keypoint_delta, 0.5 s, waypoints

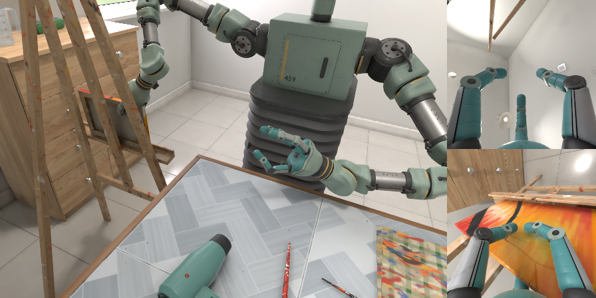R -341 497 985, -56 81 19, 38 46 -81, 16, tips 0 -16 146, 13 6 145, -15 10 147. L 121 359 590, -90 -43 2, -40 83 -39, 58, tips 0 37 146, 32 -18 146, -32 -19 146. Camera 559, 3 55 83, 100 -5 0

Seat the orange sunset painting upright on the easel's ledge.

R485487503501516492553527426t500480501i519512502m483509500 L500500500499503498502496502t500500500i500500500m500500500
